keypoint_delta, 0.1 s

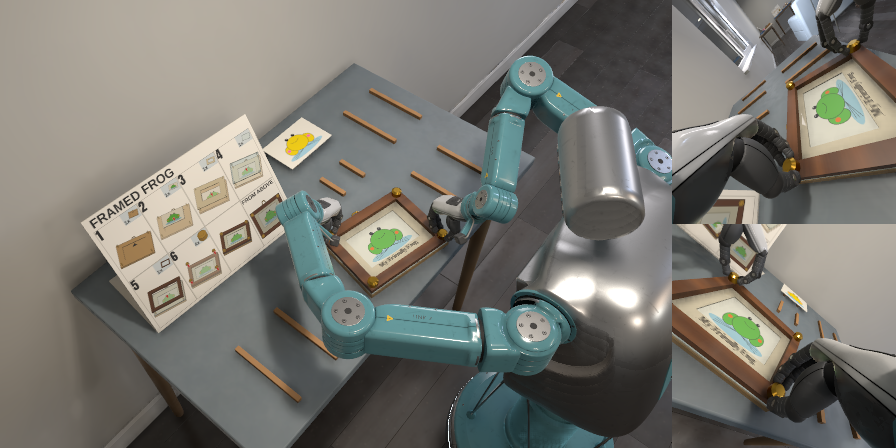R 239 1185 861, 0 100 -1, -58 1 82, 19, tips 15 29 124, 23 62 125, 6 63 125. L -28 1185 857, 0 100 -1, -42 -1 -91, 17, tips 16 -31 123, 23 -63 124, 6 -63 125. Base. Camera 1234, -1 80 60, 100 1 0

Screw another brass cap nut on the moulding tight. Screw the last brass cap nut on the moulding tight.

R500499499487500513515500492t502511497i500496499m500497499 L500500501502499516498499484t499487496i499504499m500507498 B500500500
